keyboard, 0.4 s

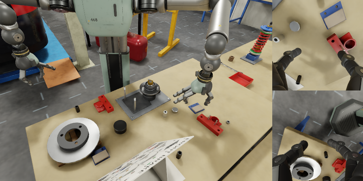R -509 515 647, -1 100 0, 42 0 91, 41, tips 0 -30 145, 23 102 129, 0 29 146, -23 103 129. L 307 580 559, 1 100 1, 99 -1 -12, 79, tips 0 54 145, 23 -103 129, 0 -43 147, -23 -103 129. Base. Camera 707, 1 67 74, 100 -1 0

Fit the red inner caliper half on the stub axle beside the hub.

R> x1 L> d68 f35 s42 q31 x21 thumb 0 -10 0 middle 0 4 0
